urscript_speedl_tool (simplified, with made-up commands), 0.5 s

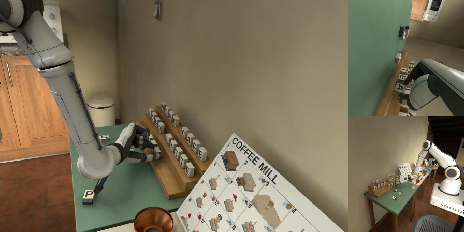R -31 555 792, 81 40 42, -41 -12 90, 16, tips 22 42 176, 22 94 178, 9 64 89, -14 60 80, -31 59 72. Base. Camera 620, 4 46 89, 100 -8 0

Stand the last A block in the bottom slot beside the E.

speedl(in_tool([-0.030, 0.007, -0.080, 0.01, 0.01, -0.03]), a=5)
rq_move(218)
set_thumb([0.000, -0.005, 0.000])
set_index([0.000, 0.000, 0.000])
set_middle([0.000, -0.002, 0.018])
set_ring([0.000, -0.006, 0.018])
set_little([0.000, -0.005, 0.013])
set_base([0.000, 0.000, 0.000])
